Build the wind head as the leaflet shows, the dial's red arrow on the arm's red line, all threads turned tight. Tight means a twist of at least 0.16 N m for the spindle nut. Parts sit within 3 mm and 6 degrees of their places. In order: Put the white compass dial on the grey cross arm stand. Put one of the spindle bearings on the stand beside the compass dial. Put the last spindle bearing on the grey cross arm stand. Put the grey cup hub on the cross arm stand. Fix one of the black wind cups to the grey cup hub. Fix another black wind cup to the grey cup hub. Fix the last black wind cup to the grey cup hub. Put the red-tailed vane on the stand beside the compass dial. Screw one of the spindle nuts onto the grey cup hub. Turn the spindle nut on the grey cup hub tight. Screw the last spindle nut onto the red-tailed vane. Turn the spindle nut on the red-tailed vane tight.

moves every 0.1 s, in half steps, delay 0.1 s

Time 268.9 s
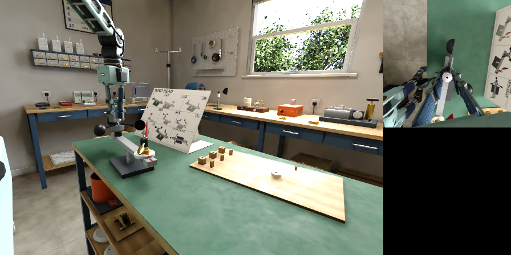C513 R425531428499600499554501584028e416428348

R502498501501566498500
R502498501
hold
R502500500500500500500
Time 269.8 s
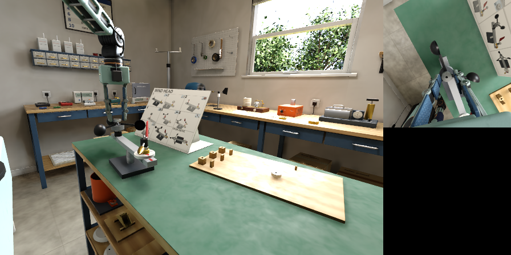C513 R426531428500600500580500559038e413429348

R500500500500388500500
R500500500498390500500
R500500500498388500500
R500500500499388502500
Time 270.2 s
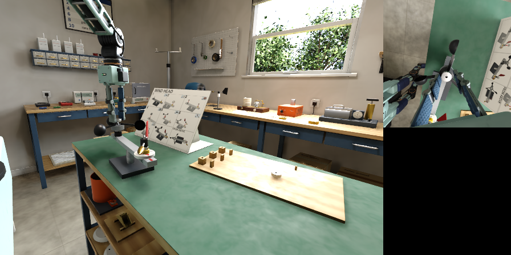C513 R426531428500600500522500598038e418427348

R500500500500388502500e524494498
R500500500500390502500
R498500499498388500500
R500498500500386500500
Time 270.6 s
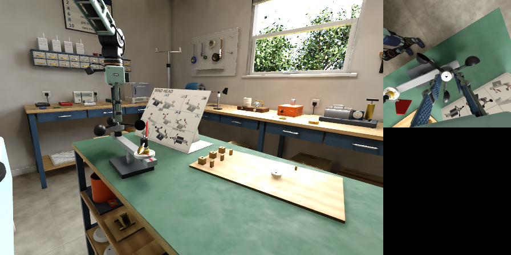C513 R426531428500600500433500575038e425426348

R500500500500390500500
R500500500498390500500
R500500500499388502500
R500502500499388502500
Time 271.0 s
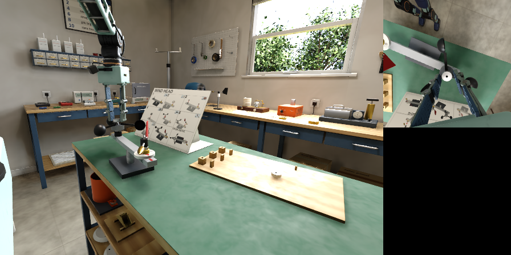C513 R426531428500600500400500500038e432425349

R502500500500390500500
R500500500500388500500
R500500500498388500500
R500502500499388502500
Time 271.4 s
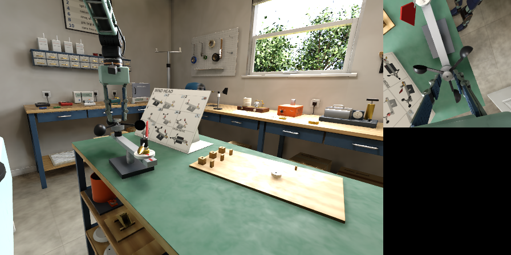C513 R426531428500600500425500434038e437425349

R500502500500388502500
R500500500500388502500e523502501
R500498500500388500500
R498500500500390500500
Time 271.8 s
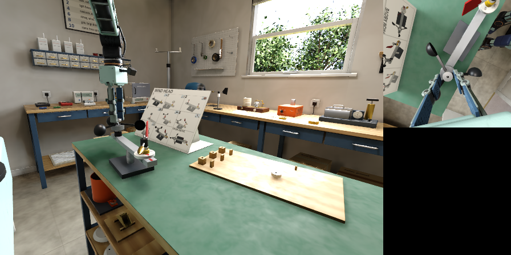C513 R426531428500600500500500400038e443427350

R500502500500388500500
R500500500499388502500
R500500500498390500500
R500500500500394500500
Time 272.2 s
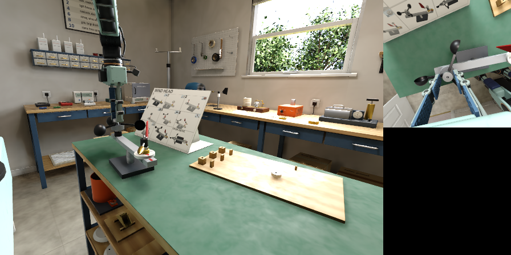C513 R426531428500600500574500432038e449428351

R500500500500434502500
R500500500500476502500
hold
R500500500500502500480
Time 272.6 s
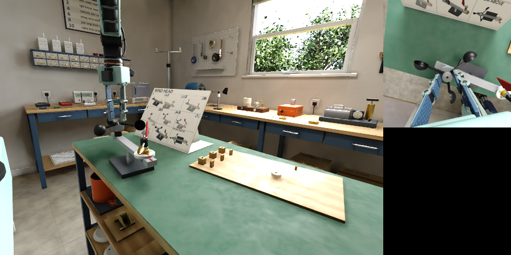C513 R426531428500600500597500477038e453430351

hold
hold
hold
hold
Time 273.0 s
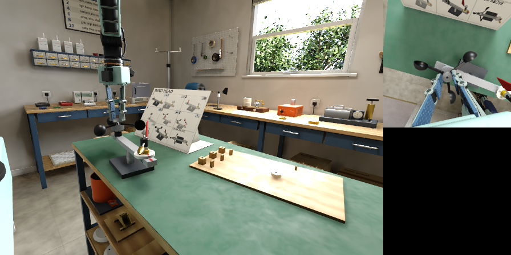C513 R426531428500600500597500476028e453430351

hold
hold
hold
R498500500500546500500
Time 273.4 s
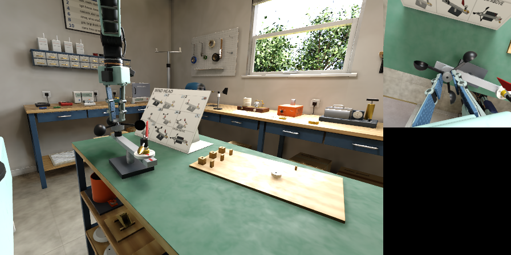C513 R426531428500600500597500476028e453430351

R498500500500592498500
R498500500500612498500
R498500500500610498500
R498500500500612498500
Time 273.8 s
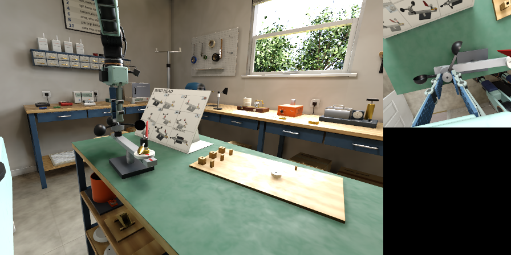C513 R426531428500600500563500423028e449428351

R496500501500612498500
R496500501500614498500
R497500503500614498500
R497500503500612498500
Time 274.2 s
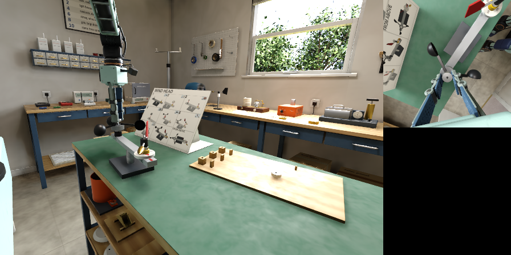C513 R426531428500600500484500401028e443426350

R497500505500610498500
R497500505500612500500
R497500505502614500500
R497500507501612498500e462498496
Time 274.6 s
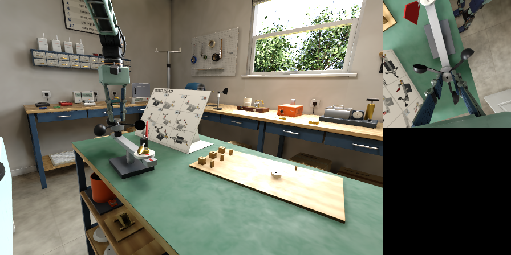C513 R426531428500600499416499445028e437426349

R499500506501612498500
R499500506501612498500
R499500506503610497500
R501500506503614497500
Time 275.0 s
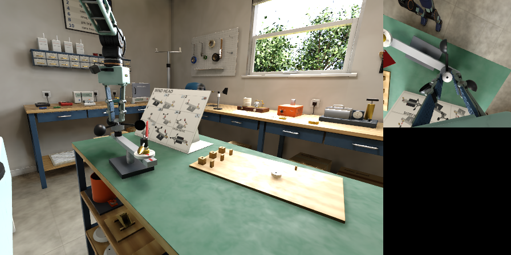C513 R426531428499600499406499535028e429425349

R501500506501614498500
R501500506501612498500
R503500505501610496500
R503498505501614496500
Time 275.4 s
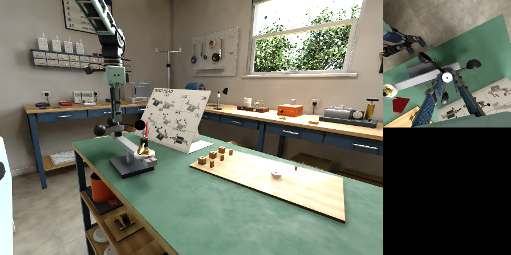C513 R425531428499600500454500589028e424426348

R503498505501612496500
R505498503500612498500
R505498503500612498500e463514500
R505498503501614498500
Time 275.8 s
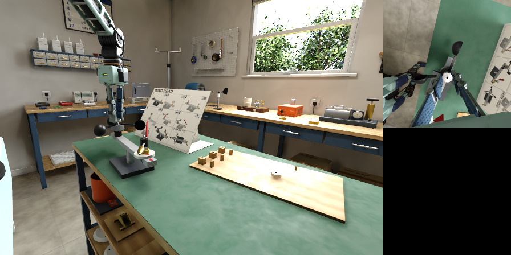C513 R425531428499600500536500593028e418427348

R504498501501604498510
R504498501500566498500
R502500501500524498500
hold
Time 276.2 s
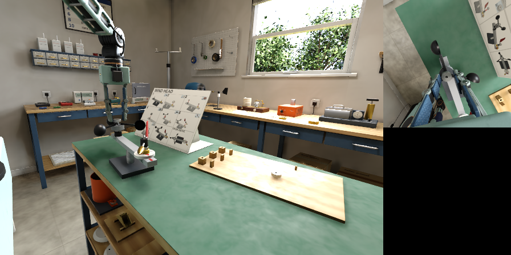C513 R426531428499600500582500557038e412429348

hold
hold
hold
R500500500500452500500
R500500500498406500500
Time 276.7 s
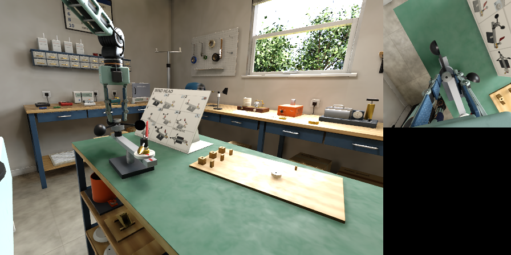C513 R426531428500600500583500556038e412430348

R500498500498388500500
R500500500500388500500
R500500498500388502500
R500500498499390502500
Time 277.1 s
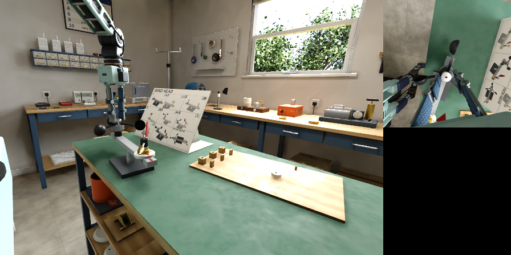C513 R426531429500600500521500598038e418427348

R500500500498388500500
R499500502500388500500
R500500500500388502500
R502500500498390500500
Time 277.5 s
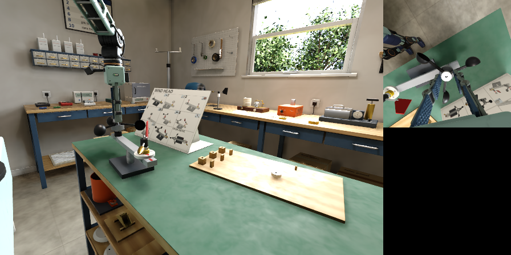C513 R426531429500600500433500575038e426426348

R500500500498388500500e523500503
R498502500499390502500
R500500500500390502500
R502500500500390500500
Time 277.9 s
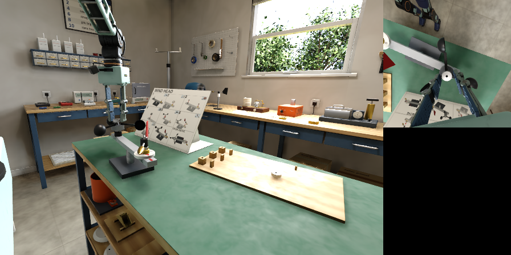C513 R426531428500600500401500510038e430426349

R500500498500390500500
R498502500498388500500
R500500500499388502500
R500500500499388502500
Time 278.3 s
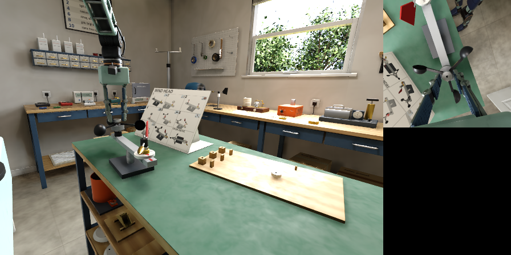C513 R426531428500600500433500426038e439426350

R500500500500388500500
R500500500500388500500
R500500500500390502500e523504501
R500500500500388502500
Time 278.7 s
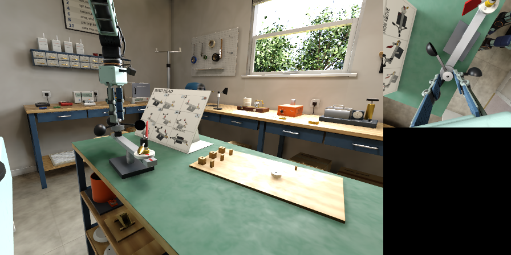C513 R426531428500600500510500401038e444427350

R498500500500388500500
R500500500500390500500
R500500500498390500500
R500500500498396500500
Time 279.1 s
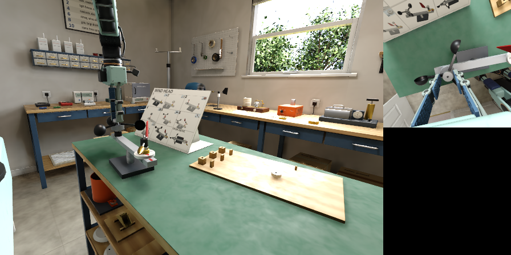C513 R426531429500600500574500433038e449428351

R500502500500432502500
hold
hold
R498498500500500500480
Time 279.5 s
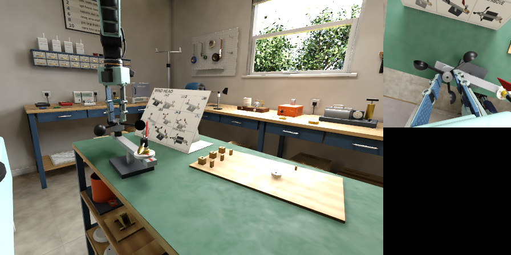C513 R426531428500600500597500477038e453430351

hold
hold
hold
hold
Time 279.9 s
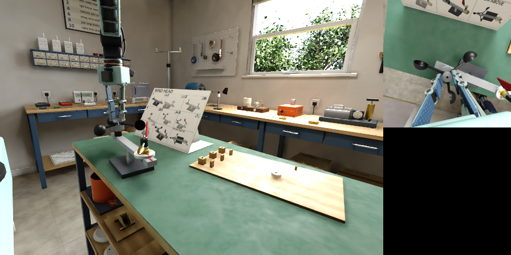C513 R426531428500600500597500477029e453430351

hold
hold
hold
R498500500500548500500
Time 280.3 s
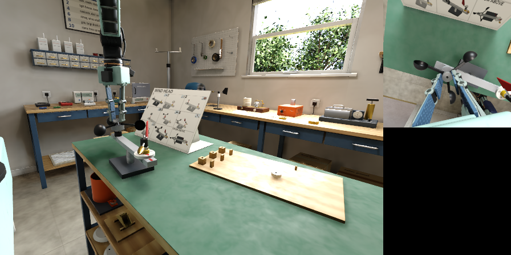C513 R426531428500600500597500477028e453430351

R498500500500594500500
R498500500500608500500
R498500500500612498500
R498500500500612498500
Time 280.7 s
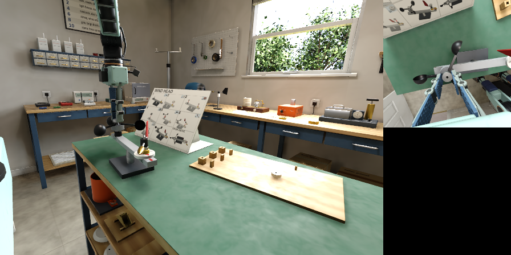C513 R426531428500600500555500417028e447428350

R499500502501612498500
R499500502500614498500
R499500502500614500500
R497500503500614500500
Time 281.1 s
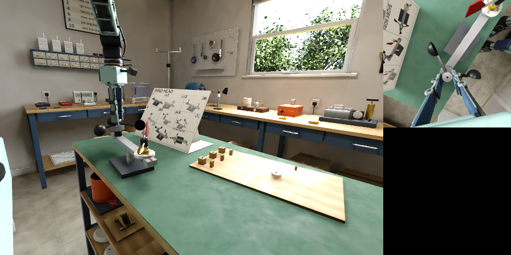C513 R426531428500600500484500401028e443427350

R497500503500610498500
R497500505501610498500
R499500504501612498500
R499500504502610500500
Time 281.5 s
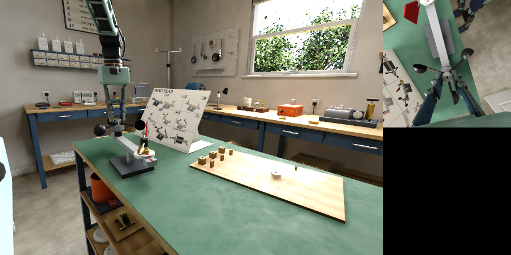C513 R426531428500600499416500446028e437426349

R499500504502610500500e464498496
R499500504501612498500
R499500506501614498500
R501500506501614498500
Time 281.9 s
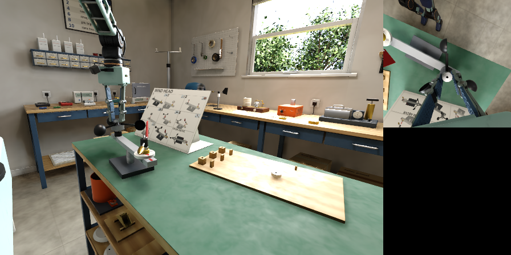C513 R426531428499600499407500536028e428426349

R501500506501612498500
R501500504501612498500
R501500504501614496500
R503500503501612496500
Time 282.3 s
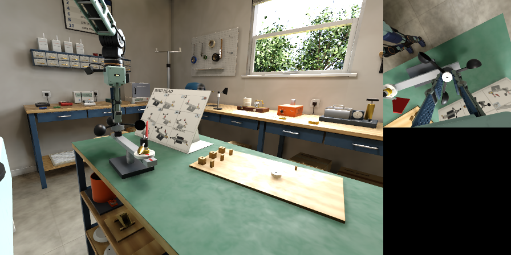C513 R426531428499600500463500593028e423426348

R503498503501614498500
R503498503501612498500
R503498503500614498500
R503498503500614498500
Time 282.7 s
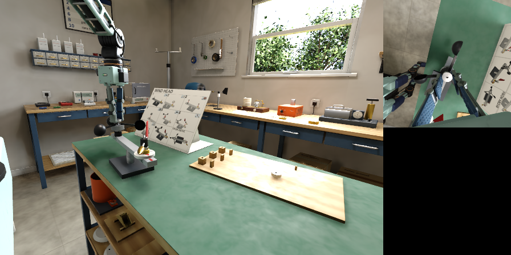C513 R425532428499600500535500594028e418427348

R502498501501606498510
R502498501500564498500
R502498501500524498500
hold
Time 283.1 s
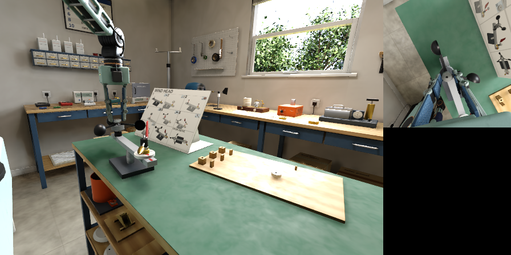C513 R426531428499600500582500557038e413429348

hold
hold
R500500500500456500500
R500500500500412500500e516492500
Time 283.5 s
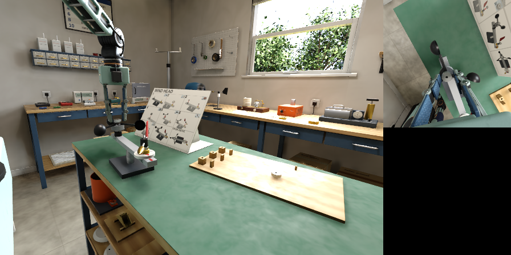C513 R426531428500600500575500566038e413429348

R502500500498394500500
R500502500498394500500
R500500500500392502500
R500500500500394502500
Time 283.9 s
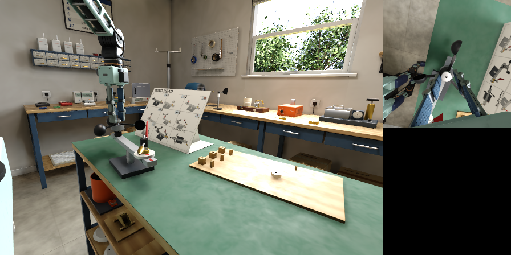C513 R426532428500600500515500599038e417428348

R500500500498394500500
R500500500498394500500
R500500500500394500500
R500500500500396502500
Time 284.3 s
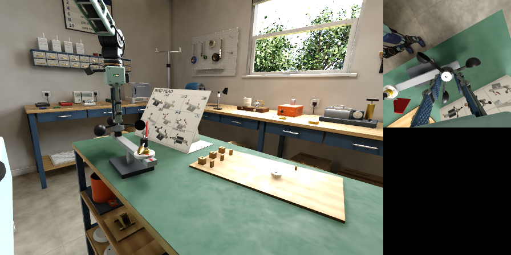C513 R426531428500600500440500580038e424426349

R500500500499394502500
R500500500498394500500
R500500500500394500500e521498501
R500500500500396502500
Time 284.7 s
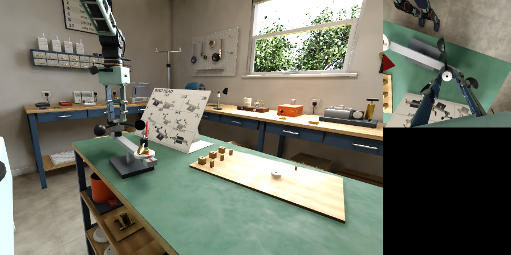C513 R426531428500600500401500513038e430426349

R500500500500396500500
R500500500500394500500
R498500500498392500500
R500502500498394500500
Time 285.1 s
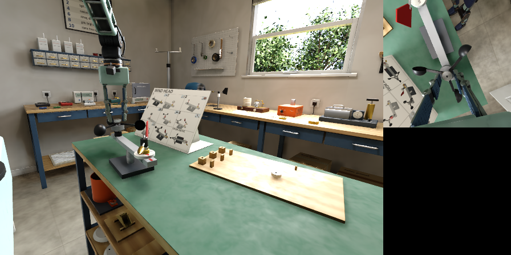C513 R426531428500600500421500438038e435425349

R500502500499396502500
R500500498500394502500
R500498500500396502500
R500500500500394500500
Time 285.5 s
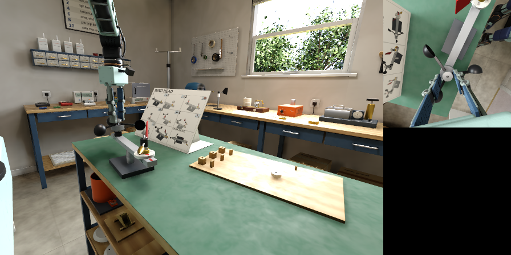C513 R426531428500600500489500401038e442426350

R500500500500394500500
R500502500500400500500e519506502
R500500500500438500500
hold
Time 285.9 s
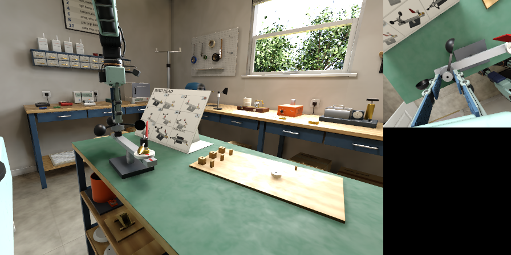C513 R426532428500600500558500419038e447428351

hold
R500500500500500500480
hold
hold
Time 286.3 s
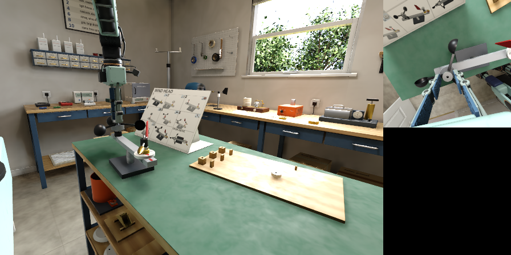C513 R426531428500600500561500421036e447428351

hold
hold
hold
hold
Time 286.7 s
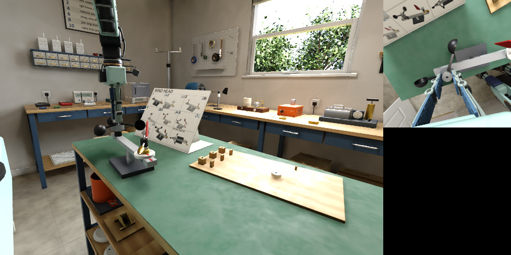C513 R426531428501600500561500421028e447428351

hold
R499500502500544502500
R499500502500588500500
R499500502502608500500
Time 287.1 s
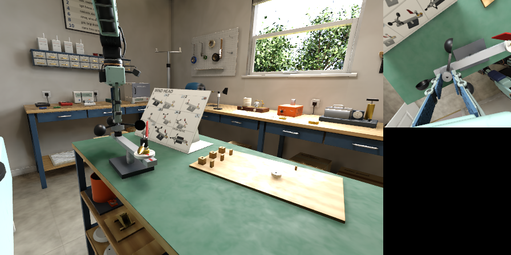C513 R426531428500600500542500409028e447428351

R499500502502606500500
R499500502500608498500
R499500502501606498500
R499500502501608498500
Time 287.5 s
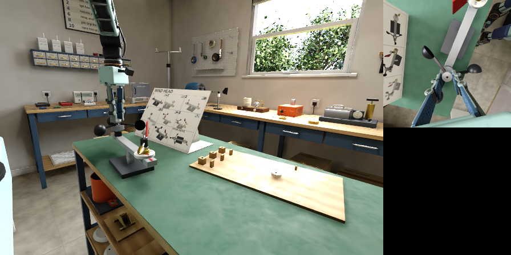C513 R426531428500600499466499406028e441426350

R499500504502608500500
R501500504502608500500
R501500504501606498500
R501500504501608498500
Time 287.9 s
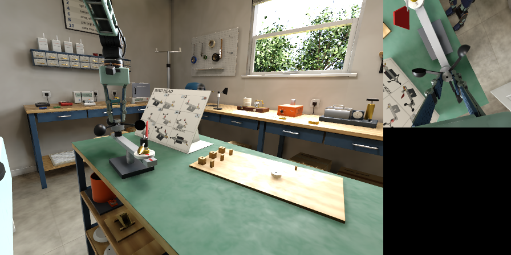C513 R426532428499600500409499459028e436426349

R501500504501608498500
R501500504501608498500
R501498504501608498500
R501498504501606496500e460502497
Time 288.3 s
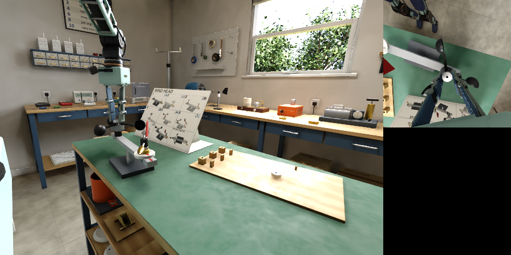C513 R426532428499600500411499545028e429426349

R501498504501608496500
R501498504501608496500
R501498504500606498500
R501498504500608498500
